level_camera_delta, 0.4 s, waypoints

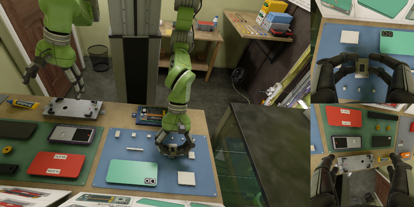R -290 348 404, -32 94 -10, -95 -31 5, 126, tips 18 -74 147, 18 74 147, -18 74 147, -18 -74 147. L 97 518 278, 0 86 -51, -100 0 0, 19, tips 18 20 129, 18 -15 128, -18 -22 131, -18 21 131. Base. Camera 550, 5 71 70, 100 -7 0

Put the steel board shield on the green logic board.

R500500500500500500500t500500500i500500500m500500500r500500500 L502489624503505501499t500500500i500500500m500505497r500494497 B500500500
